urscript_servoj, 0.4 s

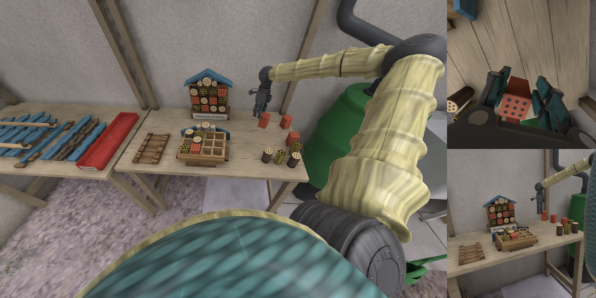R joints 131 61 28 92 -72 -66 -11, 726 -587 168, 1 -1 -100, 47 -88 1, 51. Torso joints 711. Head -26 49. Camera 120 -43 736, 58 -28 -76, -44 -90 -1
servoj([2.2908, 1.0721, 0.4813, 1.6099, -1.2503, -1.1442, -0.1963])
rq_move(138)
set_torso([0.711])
set_head([-0.4548, 0.8631])

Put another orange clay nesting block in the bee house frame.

servoj([2.2810, 0.9721, 0.5347, 1.6915, -1.2189, -1.1342, -0.1530])
rq_move(157)
set_head([-0.4531, 0.8631])
